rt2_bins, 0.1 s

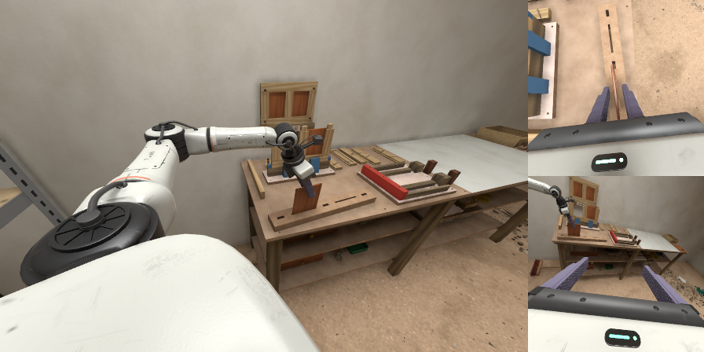R 375 -335 419, 65 66 -38, 75 -64 18, 128. L 542 421 138, 45 -7 -89, -22 -98 -3, 30. Base. Head 57 33. Camera 119 75 544, 46 70 -55, 84 -55 0

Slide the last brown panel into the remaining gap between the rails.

0 128 128 128 128 128 128 0 129 129 126 128 128 128 195 128 128 128 128 128
